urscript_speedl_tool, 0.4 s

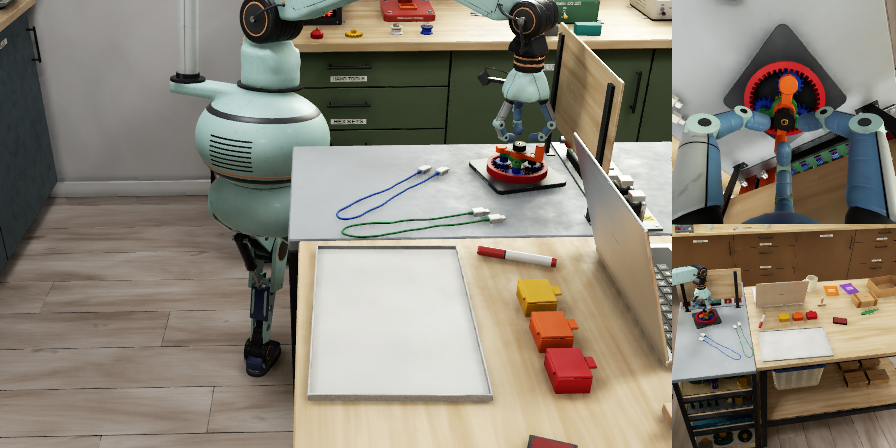R 378 656 1555, 0 100 -1, 87 0 48, 34, tips 0 -25 132, 21 12 132, -22 12 132. Base. Camera 1621, 0 48 88, 100 0 0

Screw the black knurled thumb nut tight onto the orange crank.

speedl(in_tool([0.001, 0.000, 0.023, -0.01, 0.00, -2.06]), a=5)
rq_move(194)
set_thumb([0.000, 0.000, 0.000])
set_index([0.000, 0.000, 0.000])
set_middle([0.000, 0.000, 0.000])
set_base([0.000, 0.000, 0.000])
